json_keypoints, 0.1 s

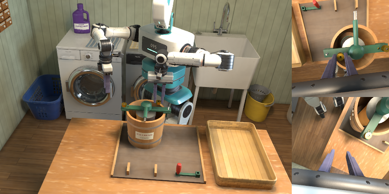R 501 -17 293, 0 0 -100, 50 87 0, 42. L 361 248 281, 0 0 -100, 69 -72 0, 27. Base. Camera 1353 1078 1139, -61 -57 -55, -70 71 4
{"right": {"points": [501.4, -16.5, 413.2, 485.7, -43.6, 293.3, 516.6, 9.8, 293.1]}, "left": {"points": [360.5, 248.4, 400.9, 376.9, 231.5, 280.9, 344.3, 265.4, 280.9]}, "base": [0.0, 0.0, 0.000]}

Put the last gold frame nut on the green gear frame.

{"right": {"points": [499.8, 3.2, 409.0, 494.6, -27.7, 289.2, 504.8, 33.1, 288.9]}, "left": {"points": [360.5, 248.5, 401.1, 367.9, 240.9, 281.1, 353.3, 256.0, 281.0]}, "base": [0.0, 0.1, 0.000]}
